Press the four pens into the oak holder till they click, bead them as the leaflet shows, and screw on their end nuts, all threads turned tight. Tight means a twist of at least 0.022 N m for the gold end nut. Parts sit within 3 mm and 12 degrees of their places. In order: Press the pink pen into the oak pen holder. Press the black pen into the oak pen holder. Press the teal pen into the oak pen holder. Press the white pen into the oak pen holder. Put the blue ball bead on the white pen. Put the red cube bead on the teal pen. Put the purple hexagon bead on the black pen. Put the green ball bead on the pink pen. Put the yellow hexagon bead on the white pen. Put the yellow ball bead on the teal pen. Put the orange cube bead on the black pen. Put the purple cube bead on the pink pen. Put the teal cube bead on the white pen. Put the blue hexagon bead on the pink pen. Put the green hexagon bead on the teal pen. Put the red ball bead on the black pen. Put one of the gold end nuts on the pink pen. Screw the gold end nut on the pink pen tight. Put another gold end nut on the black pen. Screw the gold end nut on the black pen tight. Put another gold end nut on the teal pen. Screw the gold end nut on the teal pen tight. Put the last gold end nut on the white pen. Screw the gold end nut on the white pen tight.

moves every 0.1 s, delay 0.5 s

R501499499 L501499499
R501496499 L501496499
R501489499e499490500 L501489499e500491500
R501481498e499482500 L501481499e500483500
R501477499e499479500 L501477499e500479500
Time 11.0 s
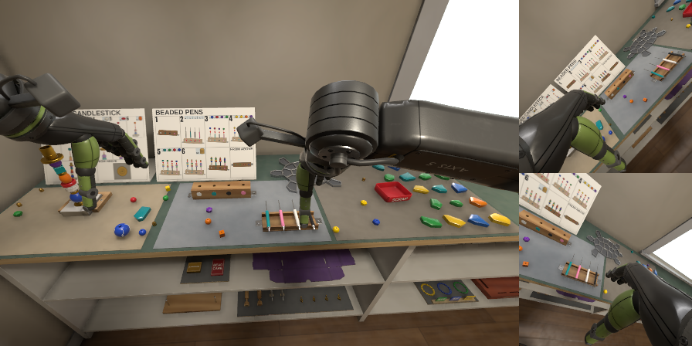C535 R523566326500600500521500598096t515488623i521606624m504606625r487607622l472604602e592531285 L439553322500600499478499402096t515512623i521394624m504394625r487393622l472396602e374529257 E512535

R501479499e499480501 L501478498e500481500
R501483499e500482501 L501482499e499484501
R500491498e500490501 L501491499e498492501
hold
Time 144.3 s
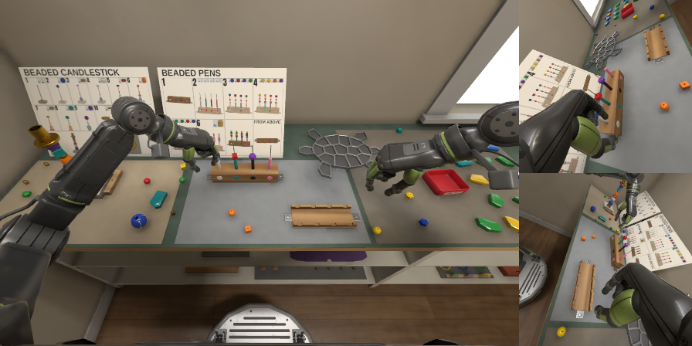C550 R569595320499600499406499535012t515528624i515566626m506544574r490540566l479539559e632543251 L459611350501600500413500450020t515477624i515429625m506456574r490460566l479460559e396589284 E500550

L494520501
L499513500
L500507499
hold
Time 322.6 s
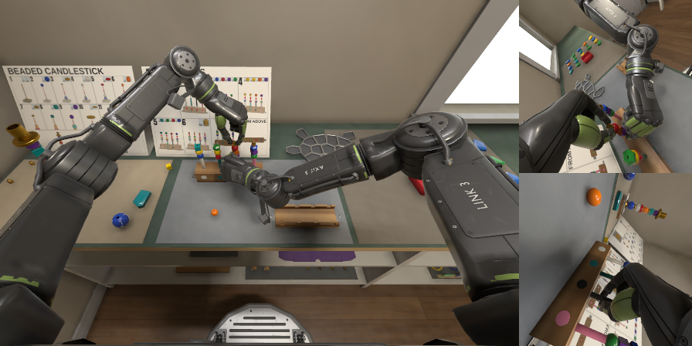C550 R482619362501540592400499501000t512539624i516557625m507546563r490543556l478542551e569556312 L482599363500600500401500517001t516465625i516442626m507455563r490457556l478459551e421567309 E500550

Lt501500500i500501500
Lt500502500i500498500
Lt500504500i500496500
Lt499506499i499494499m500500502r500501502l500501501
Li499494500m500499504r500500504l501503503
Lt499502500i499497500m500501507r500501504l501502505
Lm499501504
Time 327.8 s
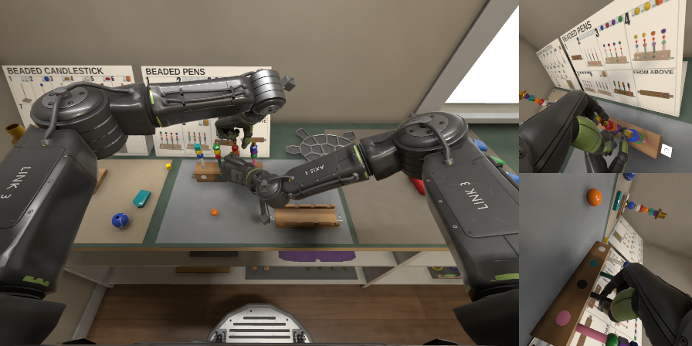C550 R482618362501540592400499501000t511539624i516557625m507546563r490543556l478542551e569556312 L487599361500600500574500433011t515470624i515432626m507456575r490460566l479461559e435545314 E500550

L492500508i499496501e497495499
L497500510i498494502e501499500
R500505497 L502499510i498492502e506500501
L508500510i498492502
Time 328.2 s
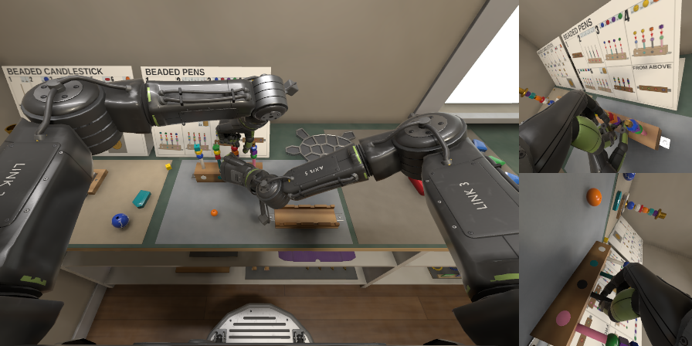C550 R482619362500540592400499501000t511539624i516557625m507546563r490543556l478542551e569556312 L486599357500600500573500432007t515470624i516440624m507456574r490460566l479461559e433542313 E500550

L512500504i499498500
L512499497
L510499492i500503499
R500504498 L506500486i500505499
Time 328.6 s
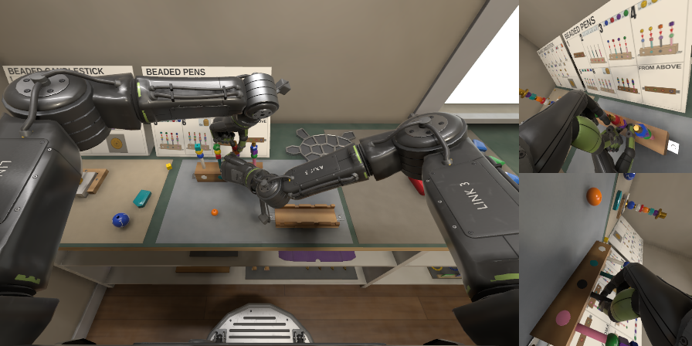C550 R482619363501540592400499501000t511539624i516557625m507546563r490543556l478542551e569556313 L483599359500600499574500432007t515470624i516441624m507456574r490460566l479461559e432540313 E500550

L500500483i500507498
L489500486
L483499495
L486499505
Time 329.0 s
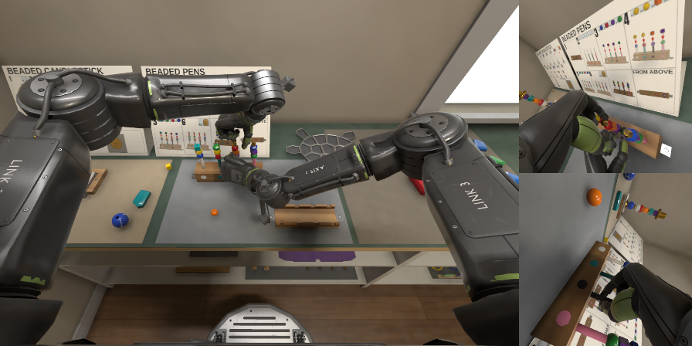C550 R482619362500540592400499501000t511539624i516557625m507546563r490543556l478542551e569556312 L487599361500600500574500432012t515470624i514430627m507456575r490460566l479461559e435540313 E500550

L493499511i500499500
R500504498 L498499512i500499501
L503499510
L508499507
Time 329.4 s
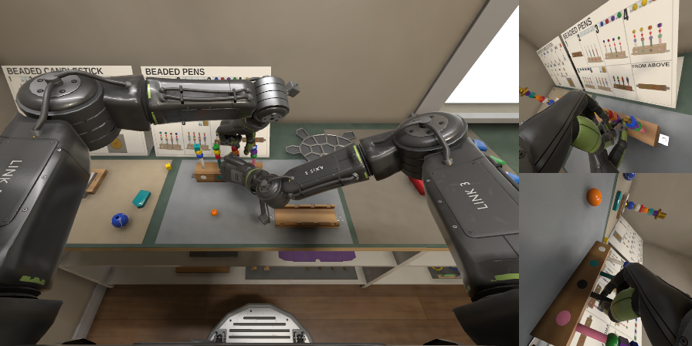C550 R482618362500540592400499501000t511539624i516557625m507546563r490543556l478542551e569556312 L487599356500600500573500432009t515471624i515436625m507456574r490460566l479461559e433540313 E500550

L511499503
L512499497i500504499e510498501
L510500492e509497501
L506500486i500505499
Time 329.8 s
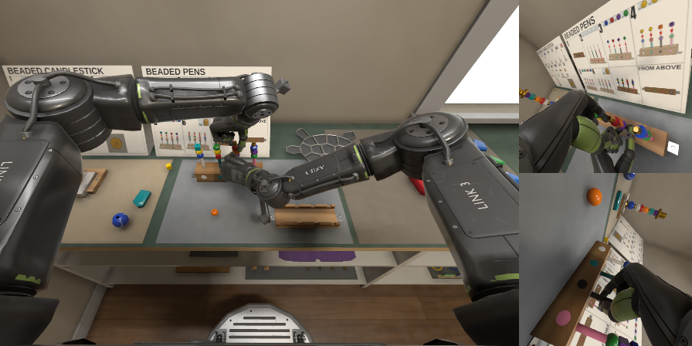C550 R482619362501540592400499501000t511539624i516557625m507546563r490543556l478542551e569556312 L483599359500600500574500432010t515471624i515435625m507456574r490460566l479461559e431541313 E500550

L499499483i500504499
L489499487
L484499495i500499500
L487499505
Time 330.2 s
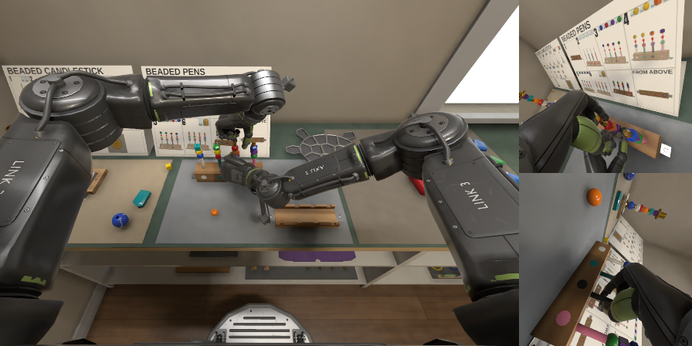C550 R482619362501540592400499501000t511539624i516557625m507546563r490543556l478542551e569556312 L487599361500600500574500432011t515470624i515432626m507456574r490460566l479461559e436541313 E500550

L493499511
R500505498 L498500512
L503500510
L508499508i500498500
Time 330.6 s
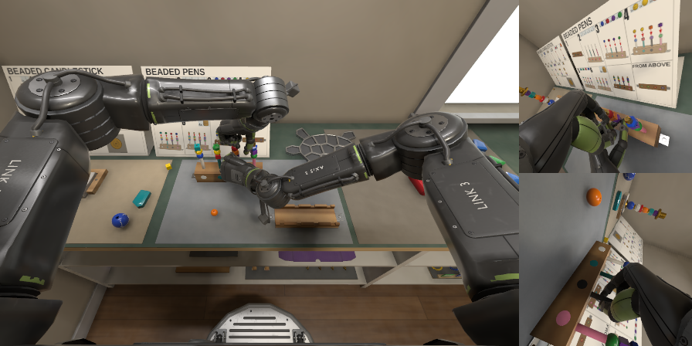C550 R482619362501540592400499501000t511539624i516557625m507546563r490543556l478542551e569556312 L487599356500600500574500432008t515470624i515438625m507456574r490460566l479461559e434540313 E500550

L511499504i500501500
L513499498
R500504498 L511499492i500504499
L507500485i501506499
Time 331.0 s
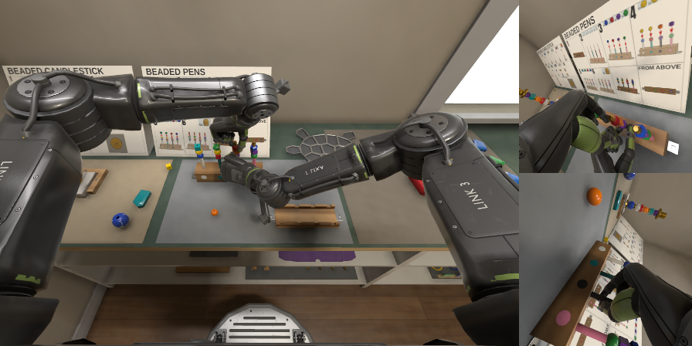C550 R482619363501540592400499501000t511539624i516557625m507546563r490543556l478542551e569556312 L483599359500600499574500432009t515470624i515437625m507456574r490460566l479461559e432540313 E500550

L500500483i500507499
L490500486i500506499e488497498
L484499494e487497498
L487499504i500499500e490498498
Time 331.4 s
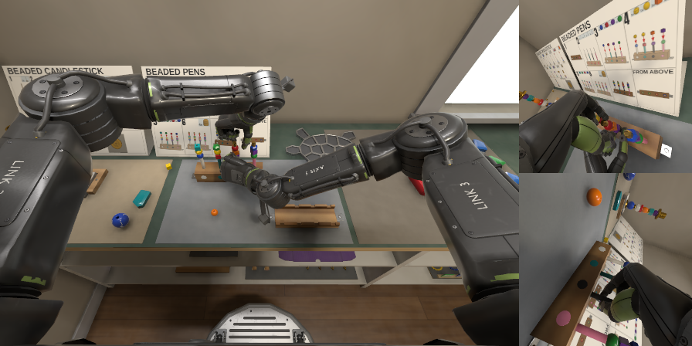C550 R482619362501540592400499501000t511539624i516557625m507546563r490543556l478542551e569556312 L487599361500600500574500432012t515470624i515431626m507456575r490460566l479461559e435541313 E500550

L493500511i500498500
R500504498 L498499512i499497500
L503499511i499496501
L508499509i499495501
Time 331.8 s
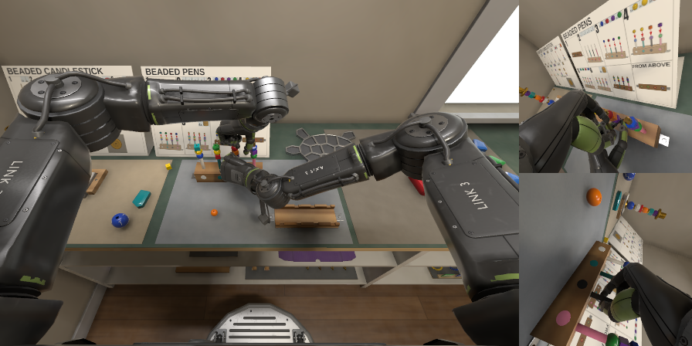C550 R482619362500540592400499501000t511539624i516557625m507546563r490543556l478542551e569556312 L487599356500600500573500432008t515470624i515438625m507456574r490460566l479461559e433540313 E500550

L511500505
L508499504i500502500
L502499503
L492500500i500503499
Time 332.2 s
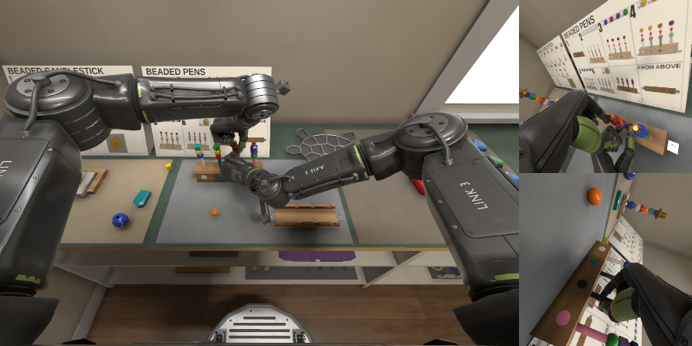C550 R482619363501540592400499501000t511539624i516557625m507546563r490543556l478542551e569556313 L483599359500600499574500432008t515470624i516439625m507456574r490460566l479461559e432540313 E500550

L485500498
L489500498
hold
hold
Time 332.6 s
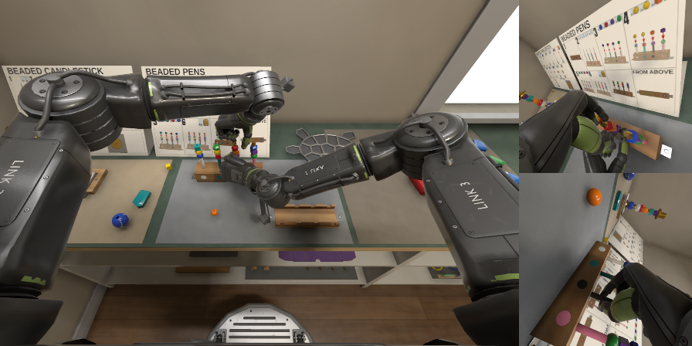C550 R482619362500540592400499501000t511539624i516557625m507546563r490543556l478542551e569556312 L486599362500600500574500432011t515470624i515433626m507456575r490460566l479461559e435541313 E500550

Lt500499500
Lt500496500i500503500
hold
Lt500496500
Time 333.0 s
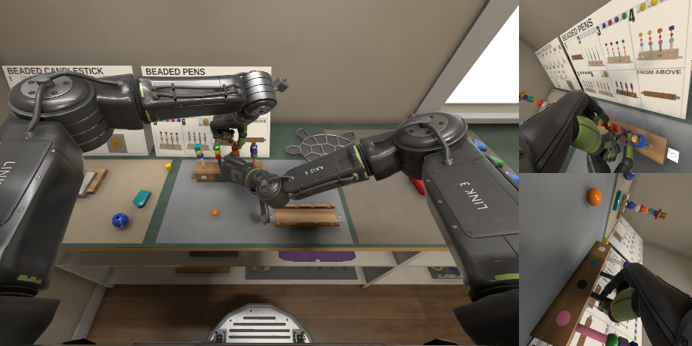C550 R482619362501540592400499501000t511539624i516557625m507546563r490543556l478542551e569556312 L482600362500600500574500432009t515470624i515436625m507456574r490460566l479461559e432541313 E500550

Lt500496500i500503500
Li500503500
Lt500496500i500503500
Lt500499500i500501500
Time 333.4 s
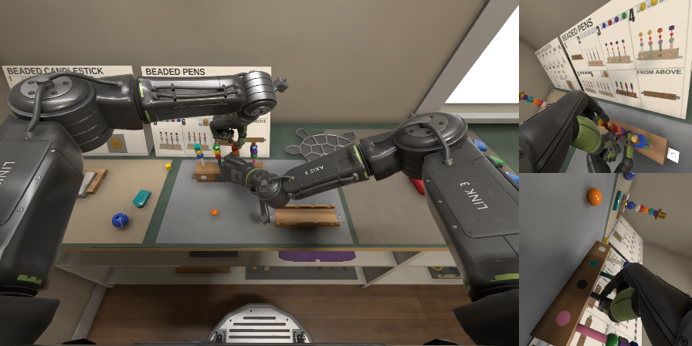C550 R482619362501540592400499501000t511539624i516557625m507546563r490543556l478542551e569556312 L482600362500600500574500432008t515469624i515437625m507456574r490460566l479461559e432541313 E500550

Lt501495498i501504498m500500499r500500499
Lt501491497i502508497m500500497r500500497l500500498
Lt501489496i502510496l501500497
Li501509497m500500497r500500497
Lm500500497r500500497l501499497
Lm500500497r500500497
Lm500500497r500500497l500500498
Lm500500497r500500497l500500498
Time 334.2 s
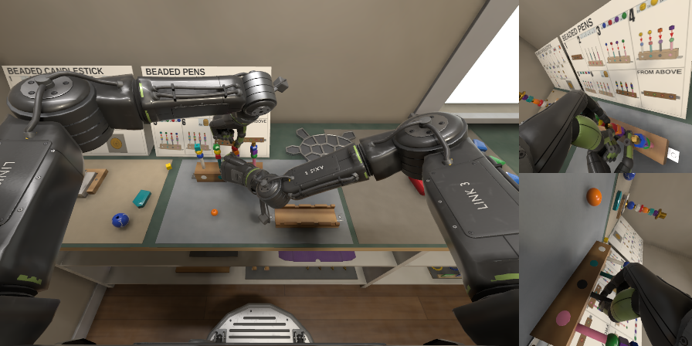C550 R482619362501540592400499501000t511539624i516557625m507546563r490543556l478542551e569556312 L482600362500600500574500432001t515464624i516441625m507456573r490460565l479461558e432541313 E500550

hold
Lm500500497r500499497l500499498
L499498500
Lm500500497
hold
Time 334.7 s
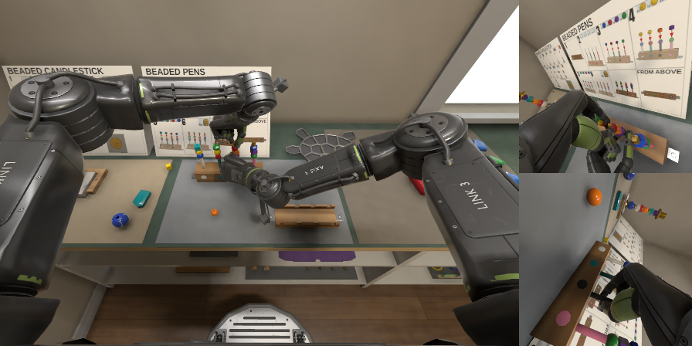C550 R482619362501540592400499501000t511539624i516557625m507546563r490543556l478542551e569556312 L482600362500600500574500432000t515464624i516441625m507456568r490460560l479461554e432541313 E500550

Lm500499498r500499499l500499499
hold
Lt501491497m500500501r500500501l500500501
Lt500502500i500498500m500501503r500501502l500501502
Lt500505500i500495500r500501503l501501503
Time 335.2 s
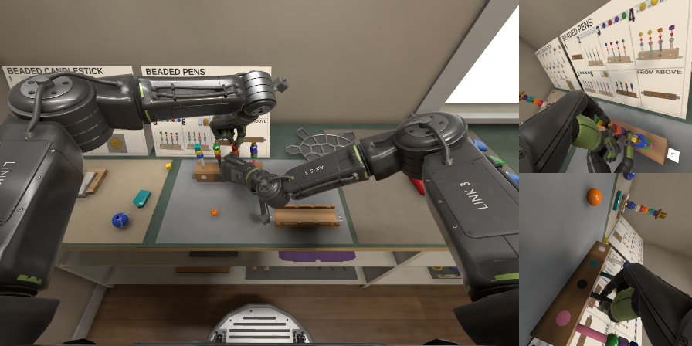C550 R482619362501540592400499501000t511539624i516557625m507546563r490543556l478542551e569556312 L482600362500600500574500432000t515464624i516441625m507456564r490459557l479460552e432541313 E500550

Lm500500503r500501503
Lt501502500i499497500m500500503l501501502
Lr500500502
Lm500500502r500500502l500500502
Lt501496499i501504499
Lt501490498i502510498m500500501l500500501
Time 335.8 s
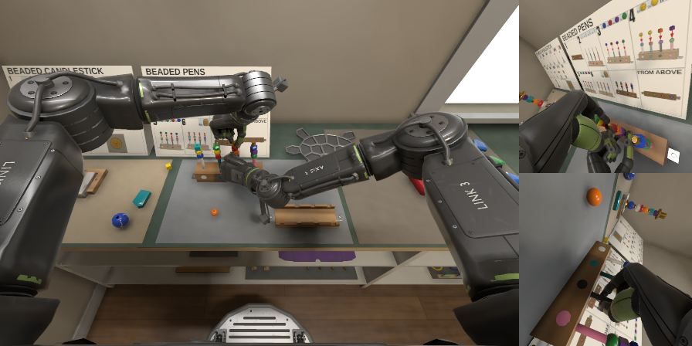C550 R482619362501540592400499501000t511539624i516557625m507546563r490543556l478542551e569556312 L482600362500600500574500432004t515466624i516440624m507456566r491460559l478460553e432541313 E500550

Lt501484496i503515496m500500501r500500501
Lt498486497i502514497l500500501
Lt497487496m500500501
Ri506470484 Lt498487496i502512496
Lt499486495
